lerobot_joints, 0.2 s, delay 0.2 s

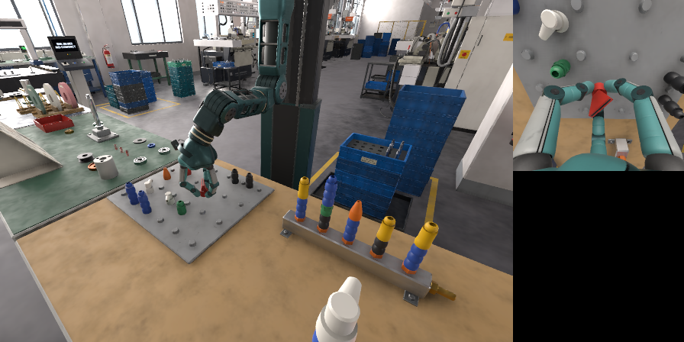R joints 4 -4 103 -24 -66 -142, 410 -66 50, 0 0 -100, -77 63 0, 18, tips 0 -16 151, 16 9 152, -15 9 152. Torso joints 842. Base. Camera 815 308 438, -76 -38 -52, -45 89 -1
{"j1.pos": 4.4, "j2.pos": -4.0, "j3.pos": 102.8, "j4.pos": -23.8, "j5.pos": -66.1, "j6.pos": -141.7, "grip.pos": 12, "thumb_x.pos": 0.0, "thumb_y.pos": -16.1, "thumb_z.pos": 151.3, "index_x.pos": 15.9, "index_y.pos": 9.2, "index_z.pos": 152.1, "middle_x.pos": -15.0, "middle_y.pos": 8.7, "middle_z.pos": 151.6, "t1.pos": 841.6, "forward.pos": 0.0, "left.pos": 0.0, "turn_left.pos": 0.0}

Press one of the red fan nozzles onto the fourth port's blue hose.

{"j1.pos": -10.5, "j2.pos": -3.5, "j3.pos": 115.6, "j4.pos": -25.5, "j5.pos": -80.9, "j6.pos": -141.9, "grip.pos": 2, "thumb_x.pos": 0.0, "thumb_y.pos": 6.9, "thumb_z.pos": 137.4, "index_x.pos": -15.4, "index_y.pos": -9.4, "index_z.pos": 127.9, "middle_x.pos": 14.9, "middle_y.pos": -8.3, "middle_z.pos": 128.7, "t1.pos": 841.6, "forward.pos": 0.0, "left.pos": 0.0, "turn_left.pos": 0.0}
